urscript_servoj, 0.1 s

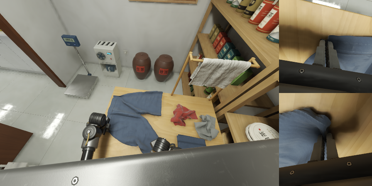R joints -19 16 -41 117 -11 -93 125, 189 -123 817, 0 0 -100, -94 -33 0, 7. L joints -6 -1 -4 102 -12 -97 89, 370 212 818, 0 -1 -100, 96 -28 0, 5. Torso joints 915. Base. Head -6 54. Camera 123 -7 1601, 58 -6 -81, -10 -100 0
servoj([-0.3287, 0.2815, -0.7097, 2.0431, -0.1843, -1.6149, 2.1738]) # right
rq_move(239) # right
servoj([-0.1040, -0.0217, -0.0709, 1.7887, -0.2022, -1.6879, 1.5565]) # left
rq_move(244) # left
set_torso([0.915])
set_base([0.000, 0.000, 0.0000])
set_head([-0.0984, 0.9486])

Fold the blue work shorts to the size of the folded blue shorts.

servoj([-0.3367, 0.3008, -0.7434, 2.0872, -0.1608, -1.6413, 2.2661]) # right
rq_move(238) # right
servoj([-0.1333, -0.0279, -0.0533, 1.8482, -0.2036, -1.7177, 1.5377]) # left
rq_move(255) # left
